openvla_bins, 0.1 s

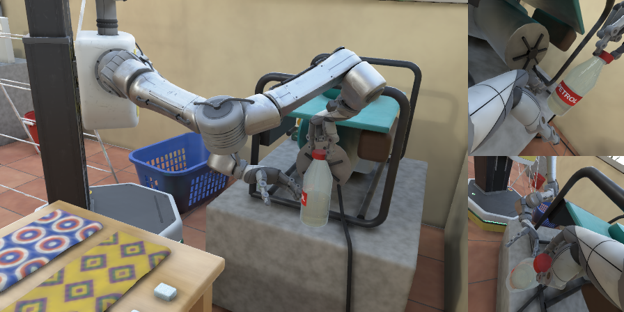R 234 -9 1053, -2 93 37, -44 -34 83, 24, tips 14 22 134, 20 75 135, 7 49 68, -11 47 60. L 148 119 1156, 45 66 -59, -86 16 -48, 99, tips 9 7 134, 25 -109 136, 6 -109 135, -11 -109 131. Camera 631, 4 -93 -38

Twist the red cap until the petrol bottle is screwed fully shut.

117 128 135 129 111 121 22 128 128 128 128 128 128 128 128 128 128 128 128 128 128 128 128 128 128 243 128 128 128 128 128 128 128 128 128 128 128 128
